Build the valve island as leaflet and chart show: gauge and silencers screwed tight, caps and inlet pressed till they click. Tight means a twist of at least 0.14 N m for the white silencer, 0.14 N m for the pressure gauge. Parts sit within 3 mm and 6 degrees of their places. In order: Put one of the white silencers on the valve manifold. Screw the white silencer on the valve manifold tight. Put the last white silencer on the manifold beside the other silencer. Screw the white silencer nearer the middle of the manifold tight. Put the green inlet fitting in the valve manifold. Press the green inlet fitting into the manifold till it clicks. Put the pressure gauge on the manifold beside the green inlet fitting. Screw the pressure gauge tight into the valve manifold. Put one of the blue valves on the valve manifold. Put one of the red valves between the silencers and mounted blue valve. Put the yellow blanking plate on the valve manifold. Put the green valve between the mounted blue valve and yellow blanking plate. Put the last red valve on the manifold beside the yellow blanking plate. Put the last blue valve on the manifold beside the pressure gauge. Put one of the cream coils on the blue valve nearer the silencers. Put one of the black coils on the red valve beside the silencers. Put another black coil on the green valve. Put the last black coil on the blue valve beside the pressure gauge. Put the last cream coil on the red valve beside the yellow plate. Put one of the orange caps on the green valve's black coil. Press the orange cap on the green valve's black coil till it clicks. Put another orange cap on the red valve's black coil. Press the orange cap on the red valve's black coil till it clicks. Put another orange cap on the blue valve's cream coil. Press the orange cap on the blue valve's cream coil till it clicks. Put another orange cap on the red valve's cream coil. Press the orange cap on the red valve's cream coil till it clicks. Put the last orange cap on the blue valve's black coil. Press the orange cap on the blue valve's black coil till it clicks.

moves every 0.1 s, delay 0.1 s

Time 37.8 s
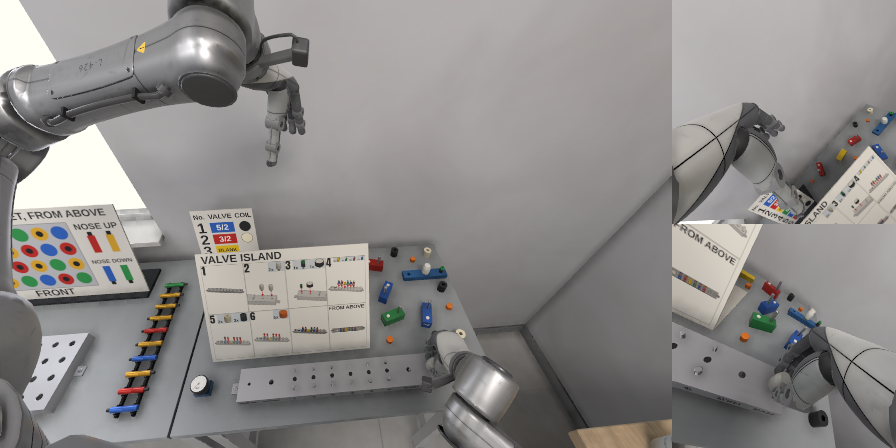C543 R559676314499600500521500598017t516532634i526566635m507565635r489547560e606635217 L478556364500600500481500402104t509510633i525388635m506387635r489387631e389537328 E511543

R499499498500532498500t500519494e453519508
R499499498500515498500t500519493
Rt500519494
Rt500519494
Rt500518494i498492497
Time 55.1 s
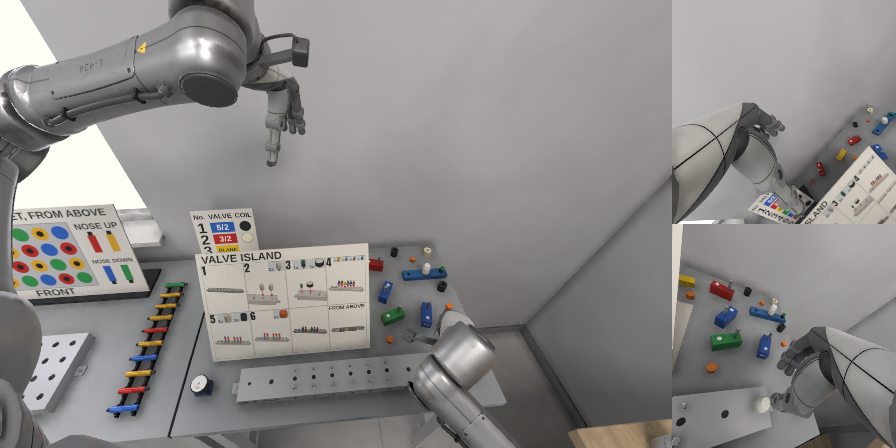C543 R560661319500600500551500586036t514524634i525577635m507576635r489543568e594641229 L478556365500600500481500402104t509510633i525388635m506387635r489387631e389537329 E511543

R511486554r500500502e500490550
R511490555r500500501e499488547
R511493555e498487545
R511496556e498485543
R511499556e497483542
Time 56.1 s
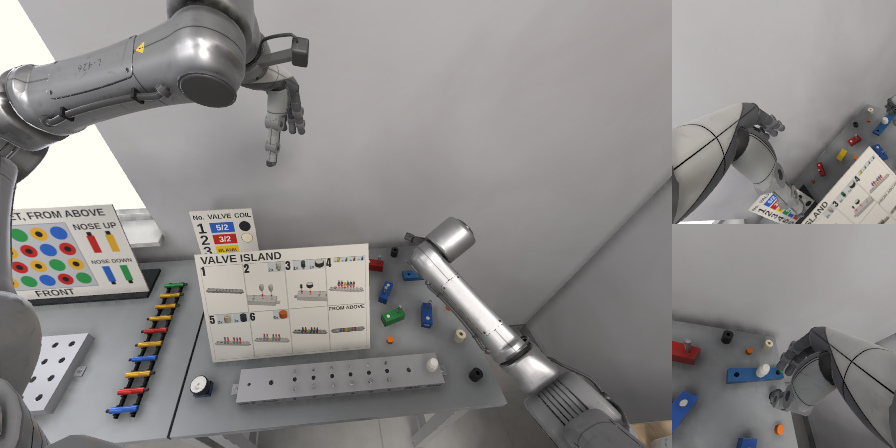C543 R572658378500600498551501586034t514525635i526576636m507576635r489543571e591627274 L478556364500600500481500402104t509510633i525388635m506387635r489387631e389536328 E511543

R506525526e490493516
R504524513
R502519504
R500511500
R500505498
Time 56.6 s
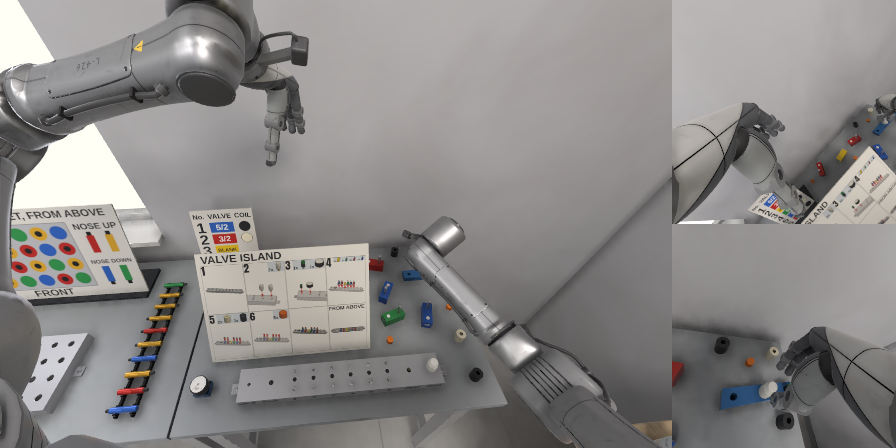C543 R574668388500600499551501586034t514525635i526576636m507576635r489543571e587623281 L478556364500600500481500402104t509510633i525388635m506387635r489387631e389536328 E511543

hold
hold
hold
R501505499
R502511499
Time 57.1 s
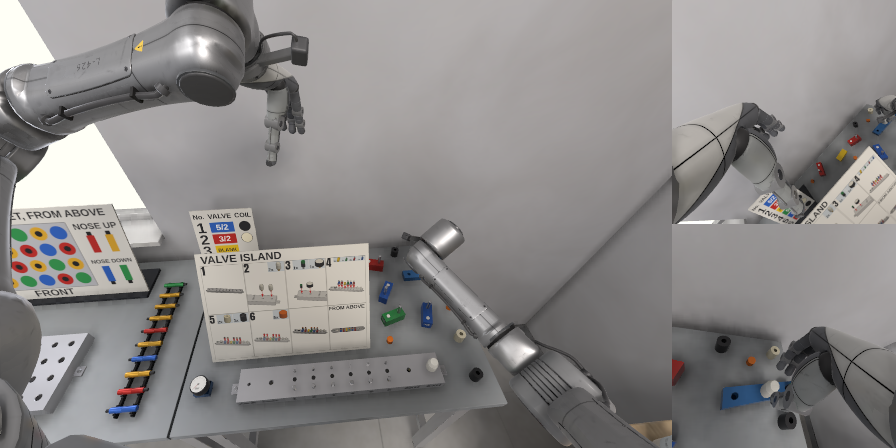C543 R574669388500600500551500586034t514525635i526576636m507576635r489543571e587623281 L478556364500600500481500402104t509510633i525388635m506387635r489387631e389536328 E511543

R502517498
R501518498501500500500
R501516499
R500511499
R500506499
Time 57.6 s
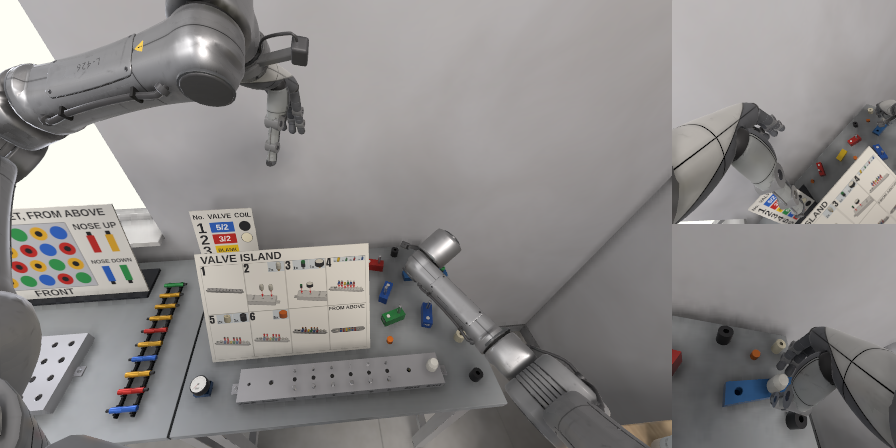C543 R574677388500600500551500586034t514525635i526576636m507576635r489543571e585625280 L478556364500600500481500402104t509510633i525388635m506387635r489387631e389536328 E511543

hold
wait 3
Rt500503500i500498500m499499500
Rt501506500i500494500m499495500
Rt501506500
Rt501506500i500494500m500496500
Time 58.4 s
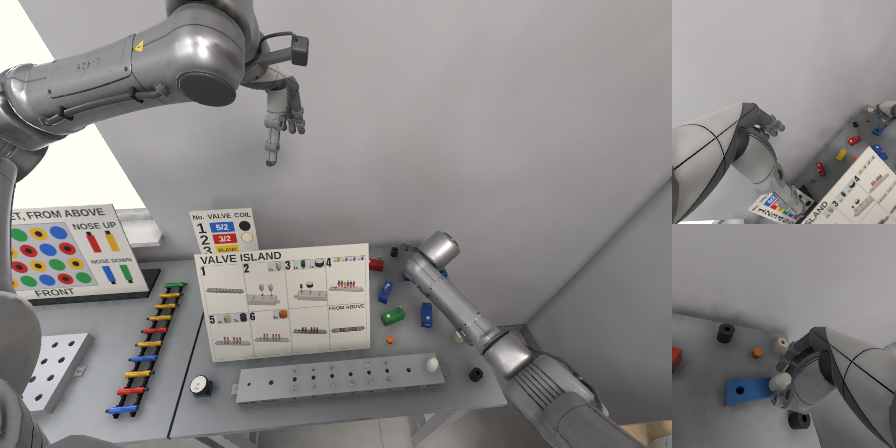C543 R574679388500600501551499586028t515529635i526573636m506573635r489543571e585625280 L478556364500600500481500402104t509510633i525388635m506387635r489387631e389536328 E511543

Rt501505500i500494500m500496500
Rt501505500i500494500m500496500
Rt500500499i500499499m500496500
Rt500500499i500500499m500495500
Rt501507499i499495499m500499500
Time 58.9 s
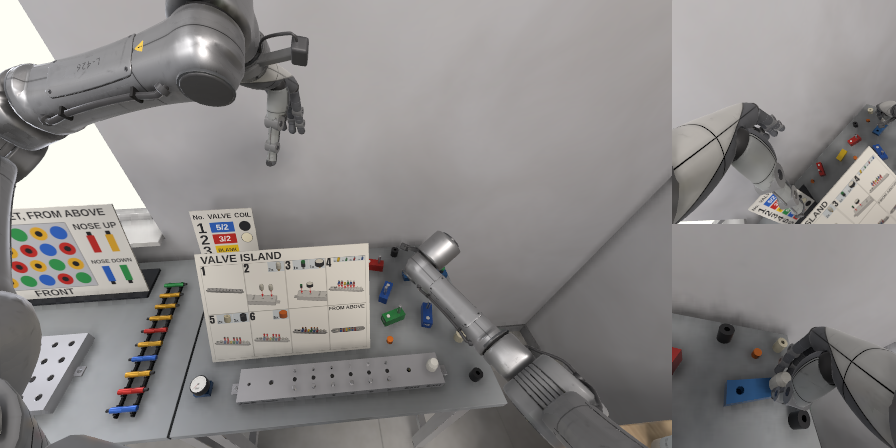C543 R574678388500600501551499586020t515532635i526568636m506568635r489543571e585625280 L478556364500600500481500402104t509510633i525388635m506387635r489387631e389536328 E511543

R501498499t502516496i499491498m500497498r500500498
R501494498t502520495i499490498m500495497r500500497
R500489498t502518495m500494497r500500497
R499480495500498500500t502517495i498490497r500500497
R497472491500496500500t502517494i498489496m500493497r500500497e511496498
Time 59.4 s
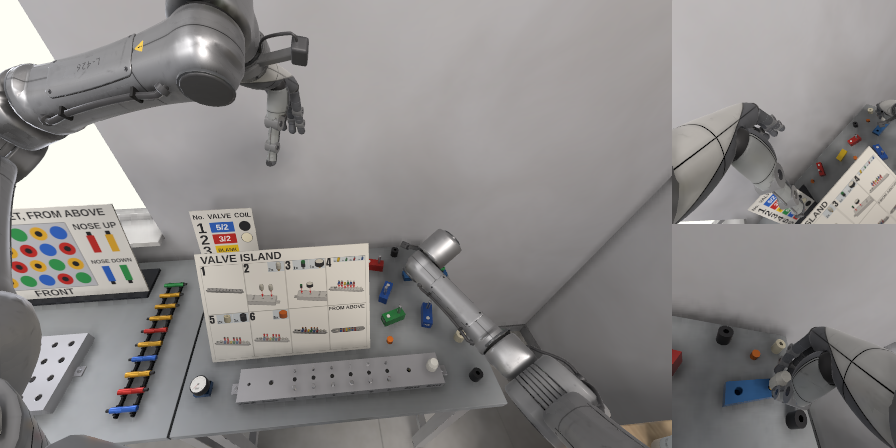C543 R574676388500600501551499586017t516534635i527567636m507568635r489543568e585625279 L478556364500600500481500402104t509510633i525388635m506387635r489387631e389536328 E511543

R493469478500495500500t502518494i497488496r500500497e516501490
R488471466500494500500t502520493i497487496m500492497r500501497
R484476455499492500500t502523492m499491496r500501497
R482481449499491500500t502523492i498486495r500501497
R481487445499491500500t502522492r500501497
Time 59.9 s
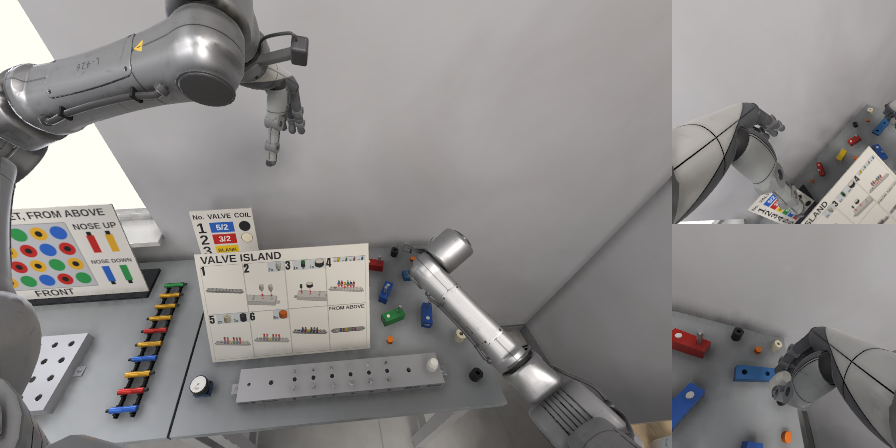C543 R568662373500600501541499591016t516534634i526567636m506567635r489544563e592628271 L477556364500600500481500402104t509510633i525388635m506387635r489387631e389536328 E511543

R480491445499490501500t502522492e512511466
R479494445499490501500t502522493m500492497r500501498e512509467
R479496444499490500500t502522493r500502499e511508466
R480498443498490500500t502522493
R479499444498489500500t502522493
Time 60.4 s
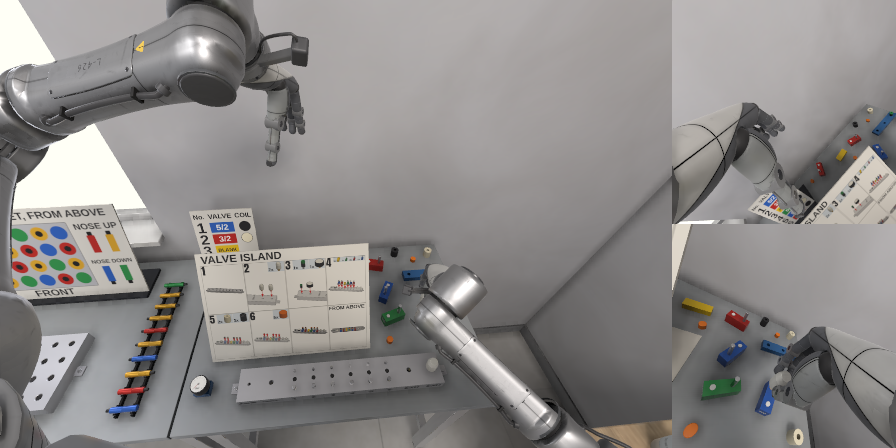C543 R558658346500600502525498597016t516534634i527566636m506567635r489546560e598634252 L478556364500600500481500402104t509510633i525388635m506387635r489387631e389536328 E511543

R479502444499490500500t502522493
R479505445499490500500t502522493
R481511448499491500500t502523493e506503463
R484517455499492501500t502523493
R489524467499493501500t502522492
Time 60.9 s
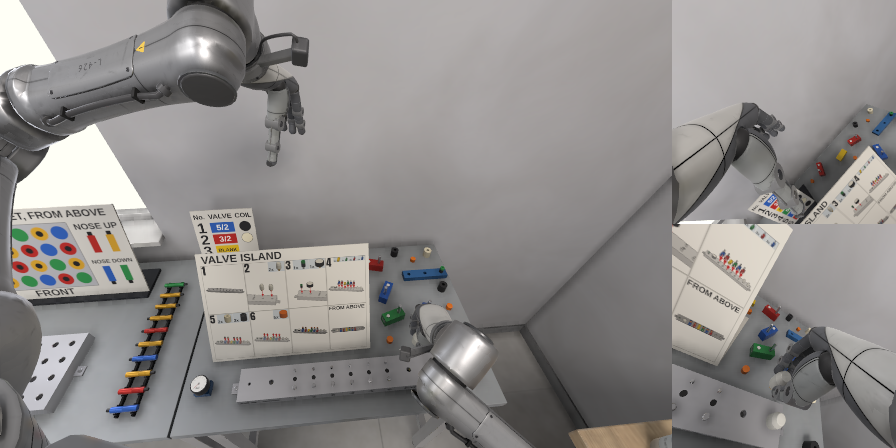C543 R548661320501600501509499600016t516534635i527566636m506567635r489547560e601638233 L478556364500600500481500402104t509510633i525388635m506387635r489387631e389537328 E511543

R493526479499494500500t502522492
R497521490499496500500t502522492
R499514496t502522492
R500507499t502522492
Rt502522492
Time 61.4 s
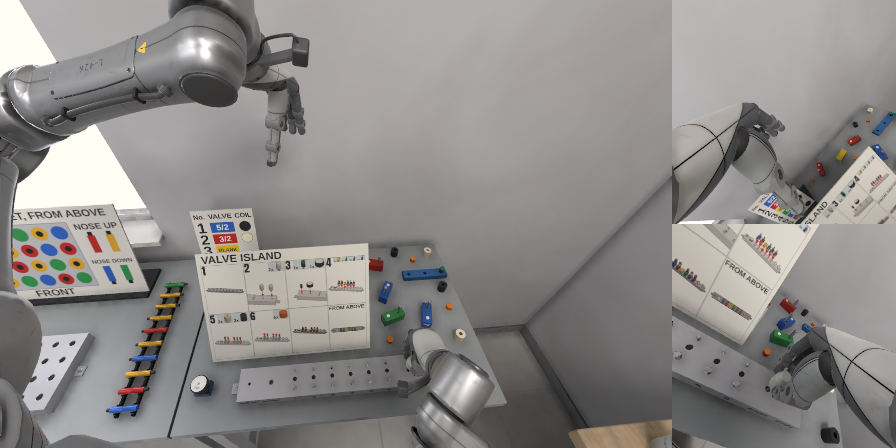C543 R545671312500600500501500600016t516534634i527566636m506567635r489547560e602638222 L478556365500600500481500402104t509510633i525388635m506387635r489387631e389537328 E511543

Rt502522492
Rt502522492
Rt502522492i497486495
R500500499t502522493
R500501500t502522493
R500503500t502522493
R500504499t502522492
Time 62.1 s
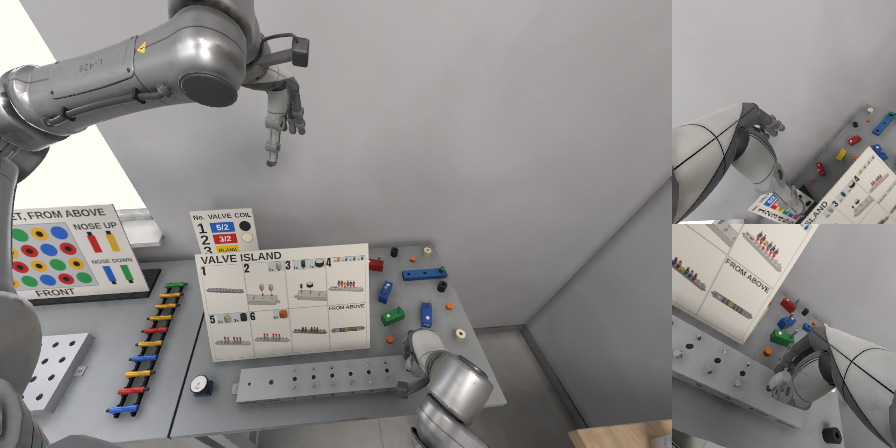C543 R545672312500600500501500600016t516534634i527566636m506567635r489547560e602638222 L478556365500600500481500402104t509510633i525388635m506387635r489387631e389537328 E511543

R500505499t502522492
R500504499t502522492
R500504498t502522493
R500504497t502522493
R500503498t502522493i496485495
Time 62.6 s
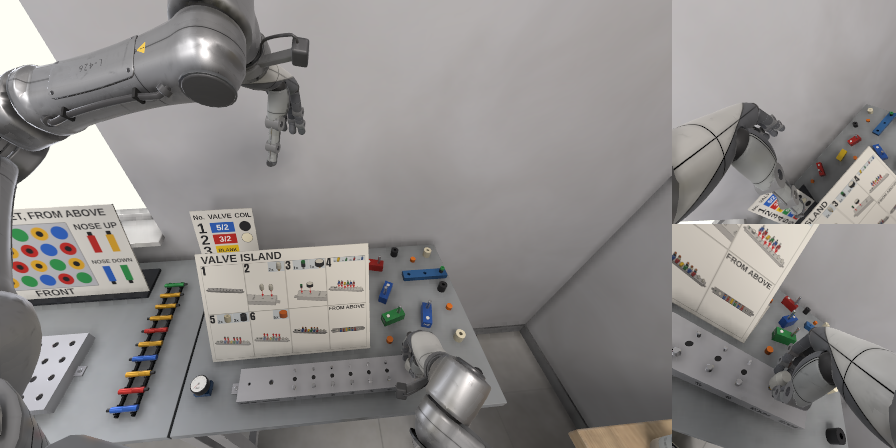C543 R545674312500600500501500600016t516534634i527566636m506567635r489547560e601638221 L478556365500600500481500402104t509510633i525388635m506387635r489387631e389537328 E511543

R500502498t502522492
Rt502522492
R500500498t502522492m500493497
Rt502522492
Rt502522492
R500500499500501500500t502522492
R500500499500504500500t502522493
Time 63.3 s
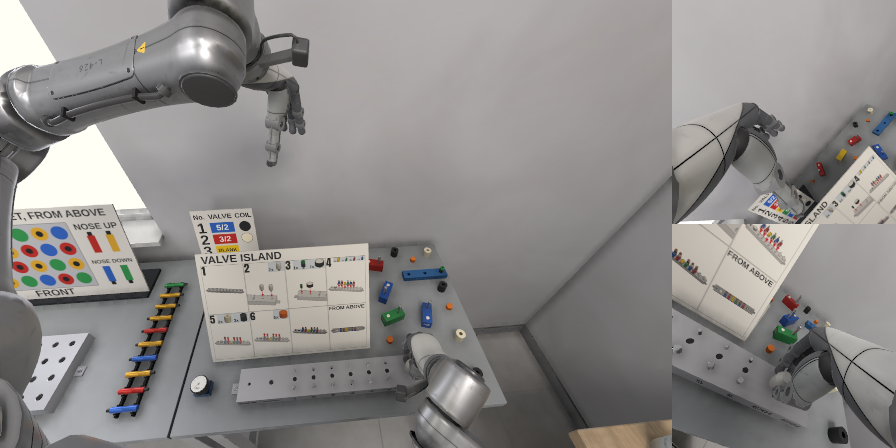C543 R545676312500600500501500600016t516534634i525567636m506567635r489547560e601638220 L478556364500600500481500402104t509510633i525388635m506387635r489387631e389537328 E511543

R500500499500509500500t502522493e489506500
R500500499500515500500t502522493
R500500499500520500500t502522493
R500500498500522500500t502522493
R500500498500521499500t502523493
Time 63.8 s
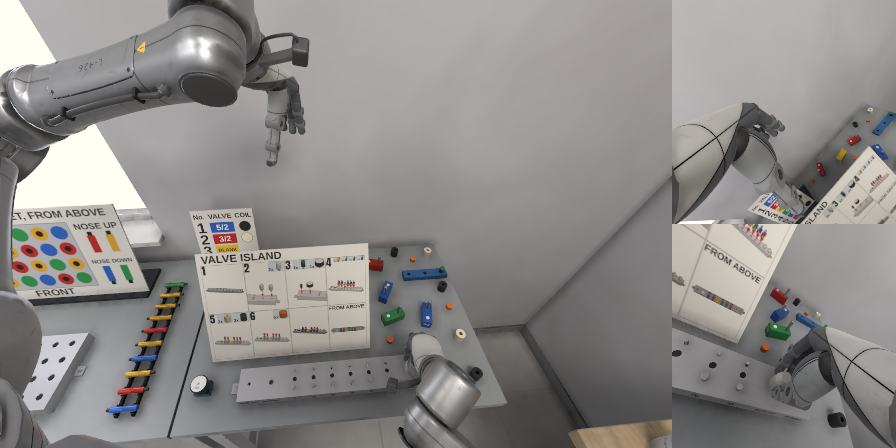C543 R545675312499600501521499598017t516534635i525566636m506567635r489547560e593642219 L478556365500600500481500402104t509510633i525388635m506387635r489387631e389537328 E511543

R500500499500513499500t502522493
Rt502522492
R501500498499501500500t502522492
Rt502522492
Rt502522492
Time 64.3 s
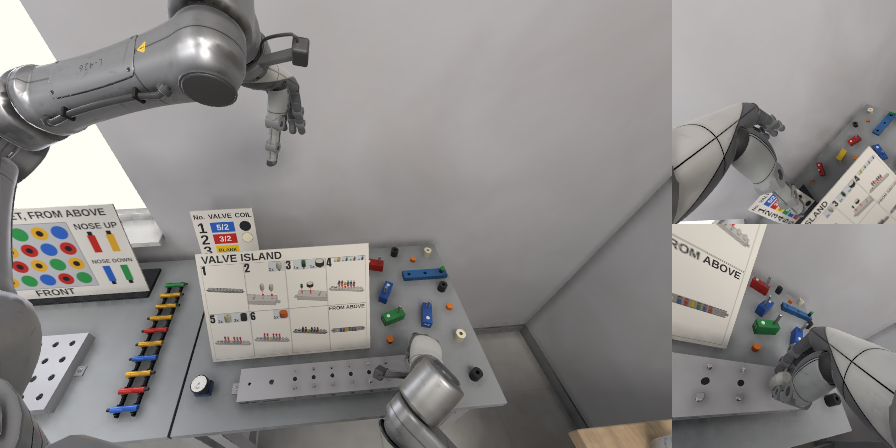C543 R545675312500600501539499592016t516534635i525567636m506567635r489547560e585645218 L478556365500600500481500402104t509510633i525388635m506387635r489387631e389537329 E511543

Rt501517495i498488496m500495498
R500501498t500506499i499496499m500498500
R500501499500499500500t500499500i500501500m500501500e504499503
R500501499500498500500e506498503
R501501499500494500500t500499500i500501500m500501500e510497502
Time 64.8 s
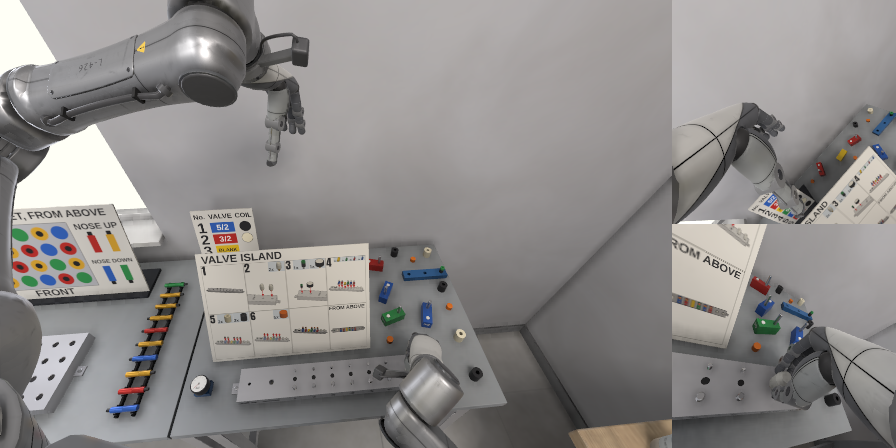C543 R545676312500600500538500592019t516533635i526568636m506568635r489547560e585645218 L478556365500600500481500402104t509510633i525388635m506387635r489387631e389537329 E511543

R501501499500482500500m500501500
R500500499500468500500t500497500i500503500m500503500e549482508
R501499499500456500500t499494499i500507499m500507500r500499503
R501499499500448501500t499495499i500506499m500507500r500497506
R501498499500444501500i500503499m500504500r500497507e577445538
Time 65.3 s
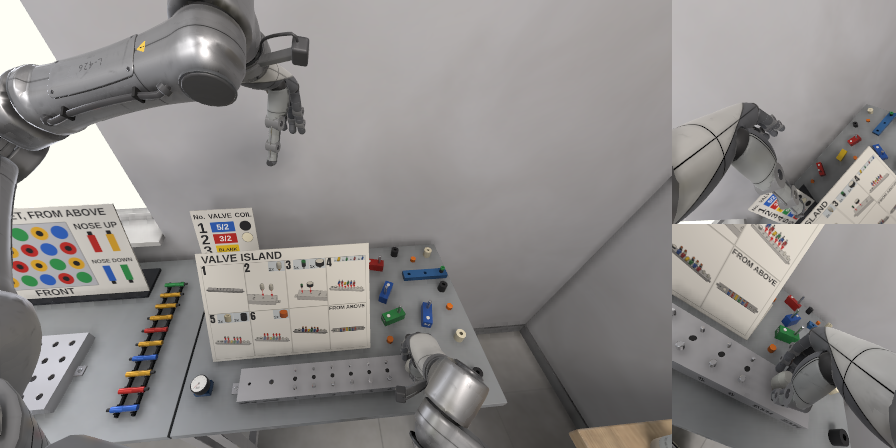C543 R545676312502600500490500599028t515529634i526573636m506573635r489546562e602638221 L478556365500600500481500402104t509510633i525388635m506387635r489387631e389536329 E511543

R501498499500443502500r500498507
R501498499499443502500i500499500m501498500r500499505
R500498500499444502500t500501500
R501497500499444501500r500500502
R502497500499444501500
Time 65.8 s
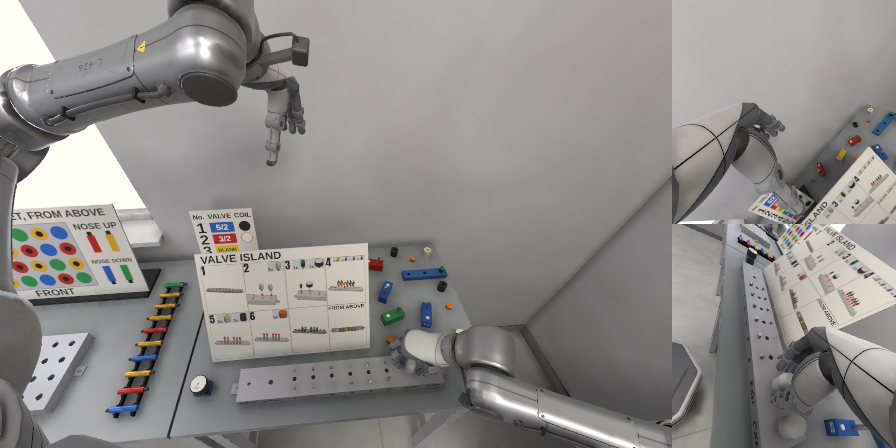C543 R544676312501600501411501545031t515527634i526574635m507574635r489543570e633607247 L478556364500600500481500402104t509510633i525388635m506387635r489387631e389536328 E511543

R503497501498446501500e489429586
R502497501498447500500
R499497500498445500500
R498497499498444500500
R497497499498443500500
